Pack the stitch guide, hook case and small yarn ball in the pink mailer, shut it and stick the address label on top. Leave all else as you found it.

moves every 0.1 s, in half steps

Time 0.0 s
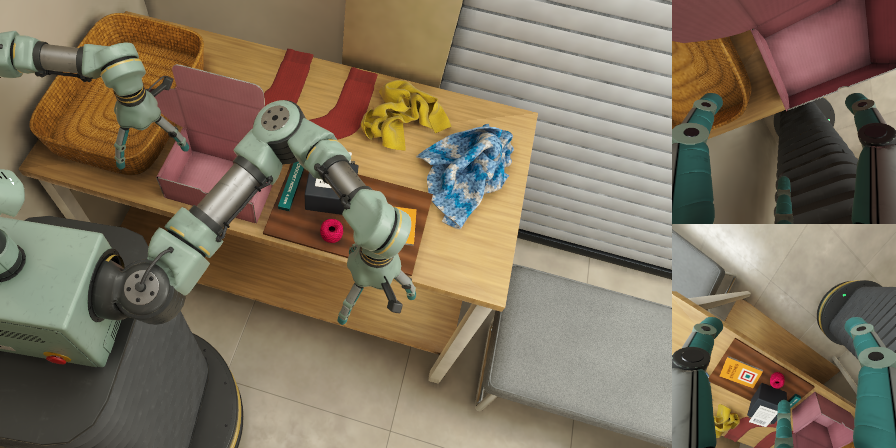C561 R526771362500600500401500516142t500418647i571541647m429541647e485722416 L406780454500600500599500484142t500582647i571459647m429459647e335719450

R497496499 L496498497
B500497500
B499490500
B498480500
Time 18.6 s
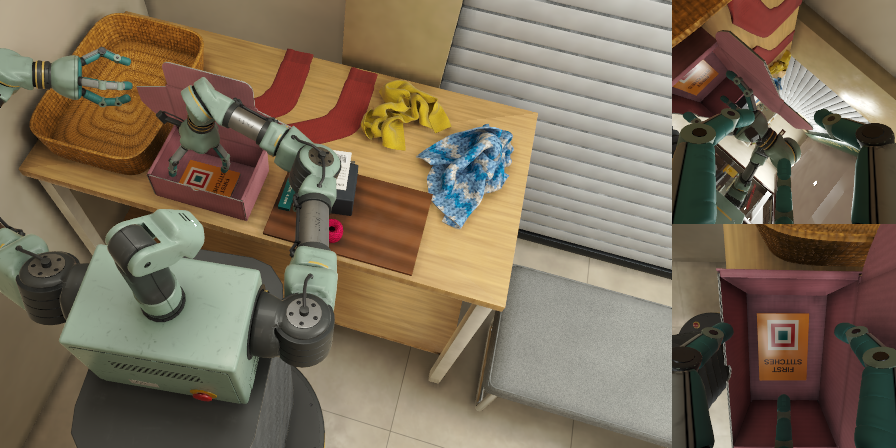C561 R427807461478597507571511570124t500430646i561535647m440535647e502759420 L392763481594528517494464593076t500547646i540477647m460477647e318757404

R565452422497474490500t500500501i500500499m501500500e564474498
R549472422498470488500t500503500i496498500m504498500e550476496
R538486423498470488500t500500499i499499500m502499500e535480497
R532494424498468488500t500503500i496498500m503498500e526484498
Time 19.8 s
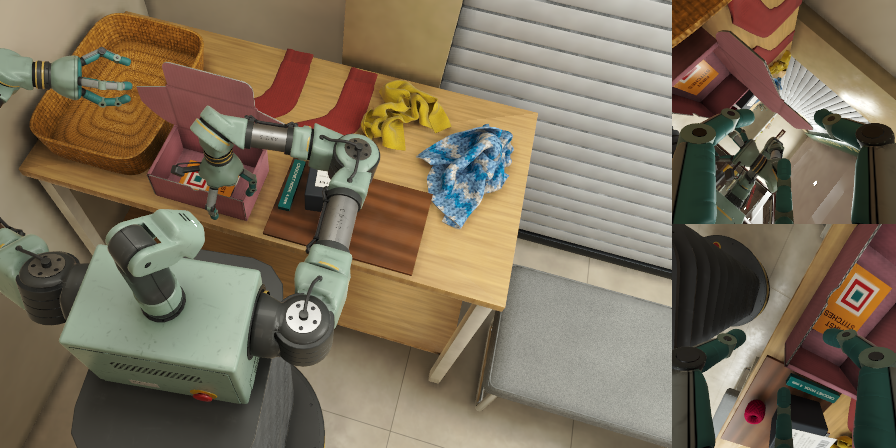C561 R449799430496600498529503596095t500445647i549528647m453527646e519748418 L392763481594528517494464593076t500547646i540477647m460477647e318757404

R550496510500468487500i496498500m505497500
R552498522500468487500t500508500i496498500
R555498534498468488500i496498500m504497500e520470494
R559498543498470488500t500504500i496498500m504497500e520476494
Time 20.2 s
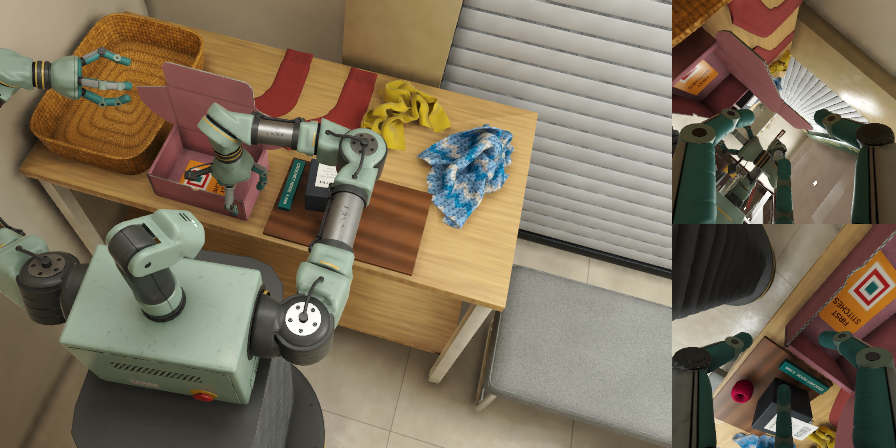C561 R457799433504600498512502599083t500452647i545526647m457525646e523743417 L392763481594528517494464593076t500547646i540477647m460477647e318757404

R561498547498470488500t500504500i496497500m504498500
R560496550500468487500t500505500i496497500m505498500
R560498550500468487500t500505500i496497500m505498500
R559500548500468487500t500505500i496498500m504498500
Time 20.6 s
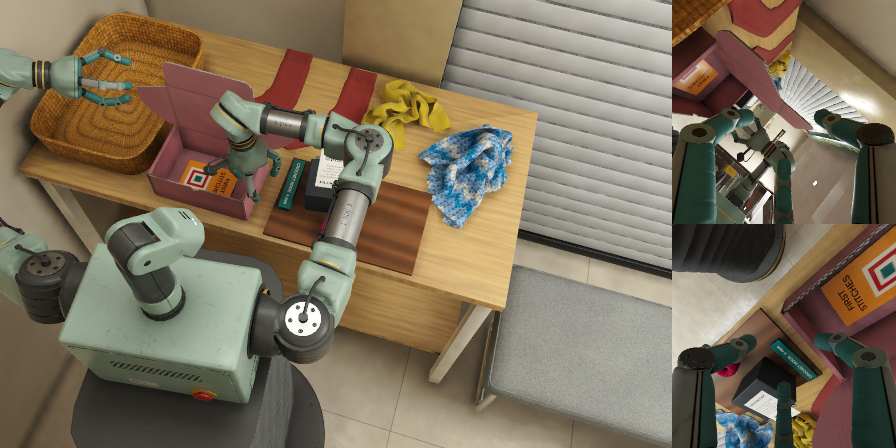C561 R466799441511599498494503600072t500457647i540523647m462522647e525738416 L392763481594528517494464593076t500547646i540477647m460477647e318756403

R562500549501468488500t500504500i496498500m504497500
R561512547501470488500t500505500i495498500m504497500
R562530544499472489500i495497500m504497500
R554546533500478491500i495497500m504498500
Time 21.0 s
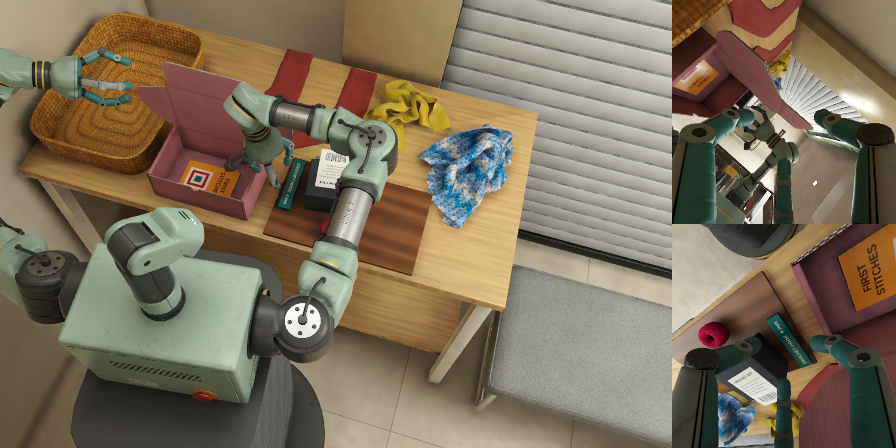C561 R475800448517598500480504598063t500462647i536521647m466519647e527735415 L392763481594528517494464593076t500547646i540477647m460477647e318756403

R540556520t500502499i498499499m502499499
R524548507t500506498i493496498m507496498
Rt500501500i498499500m501500500
Rt500499501
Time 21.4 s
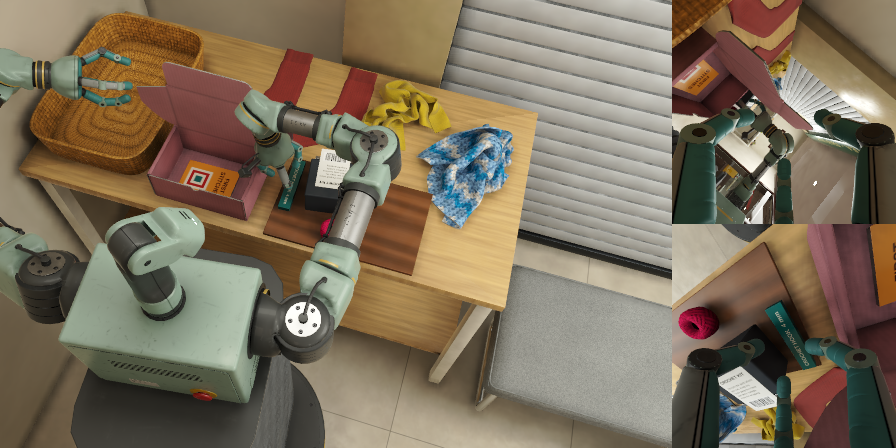C561 R481809452520598501472505596051t500467646i530517646m471516645e529739415 L392763482594529517494464593076t500547646i540477647m460477647e318756403

Rt500497501
R501500497
hold
R504502498m499500500
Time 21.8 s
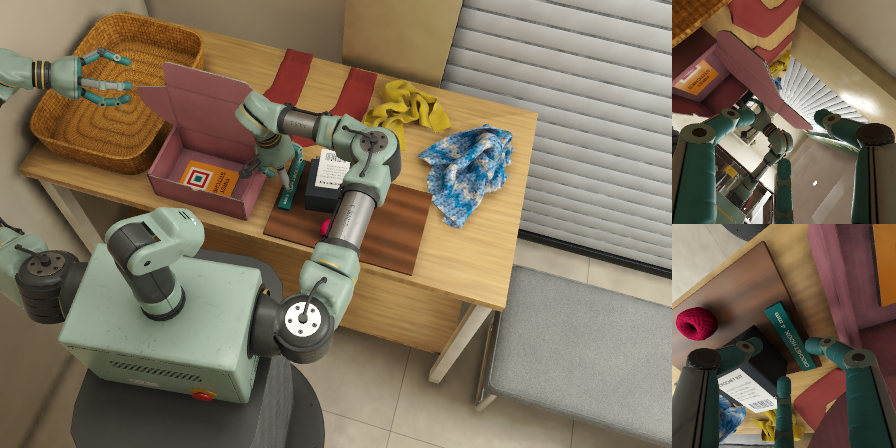C561 R481809452520598501472504596055t500464647i531518647m469518646e529739415 L392763481594529517494464593076t500547646i540477647m460477647e318756403

R505518497
R510540497500502500500
R512562498
R515574499
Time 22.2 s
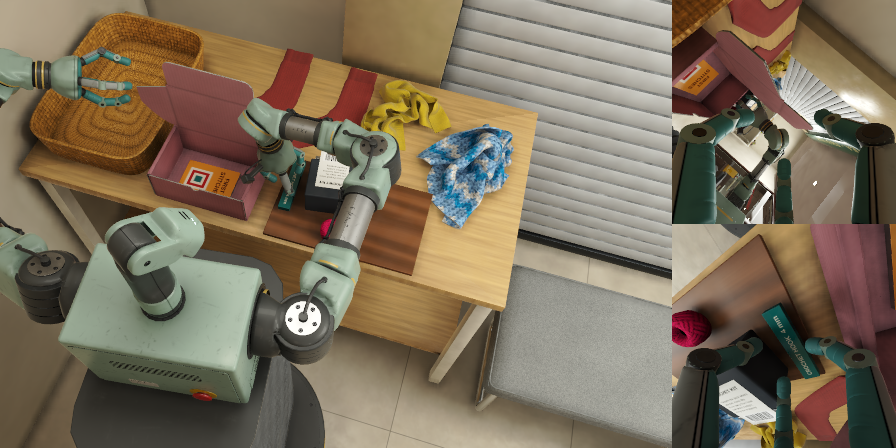C561 R482815452520598501473505596056t500464647i531518647m469518646e529742415 L392763481594529517494464593076t500547646i540477647m460477647e318756403

R515568499
R512554498
R508534498502502504500
R501518497503500510500
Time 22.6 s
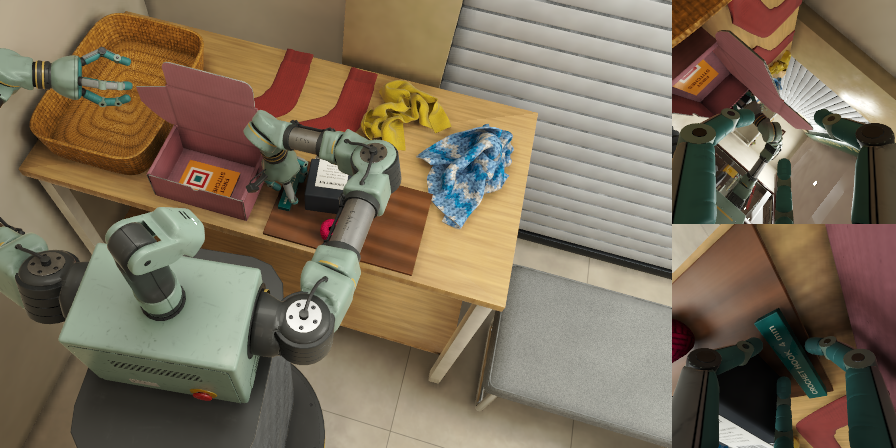C561 R484825452520598501474504596056t500464647i531518647m469518646e530749415 L392763481594529517494464593076t500547646i540477647m460477647e318756403

R497508499504500516500
R495506498507500521500
R495506498505500522500
R496504500507500521500
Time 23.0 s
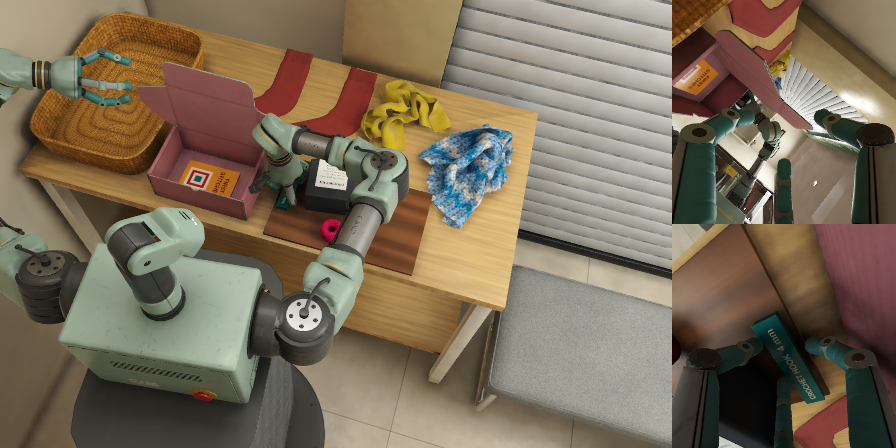C561 R483826452511599504473499596056t500464647i531518647m469518646e535752412 L392763481594529517494464593076t500547646i540477647m460477647e318756403

R496502500505500518500e522528486
R497500499
R497500499502500508500
hold
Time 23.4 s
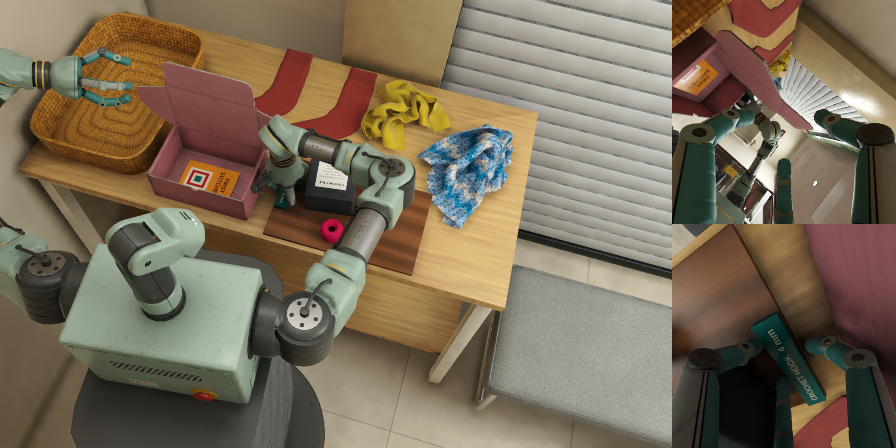C561 R482827453503600506474495596056t500464647i531518647m468518646e538755410 L392763481594529517494464593076t500547646i540477647m460477647e318756403

R501498497
hold
hold
Rt500508500i492495500m507496500
Rt500512500i489494500m510495500
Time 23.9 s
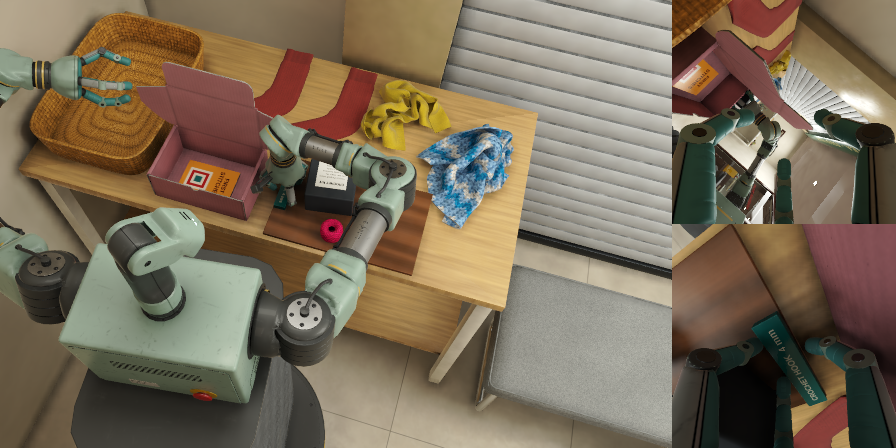C561 R482827453502600506474495596053t500465647i530517647m469517646e538756410 L392763481594529517494464593076t500547646i540477647m460477647e318756403

Rt500512500i489494500m510495500
Rt500505500i498499500m509495500
Rt500499500i500500499m505498500
Rm506498499
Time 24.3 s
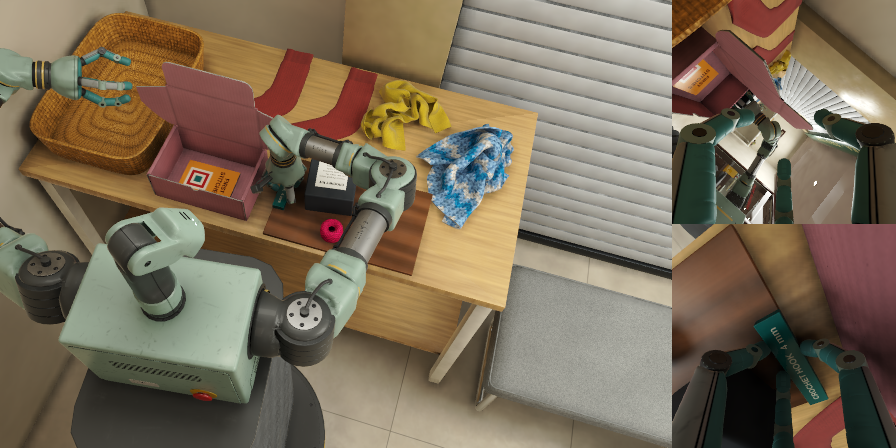C561 R482827452502600506474495596039t500474647i526515648m477512647e538756410 L392763481594529517494464593076t500547646i540477647m460477647e318756403

Rt500506498i490494497m505499498
Rt500511496i485491495m510495495
Rt500514495i481489492m514493493
hold
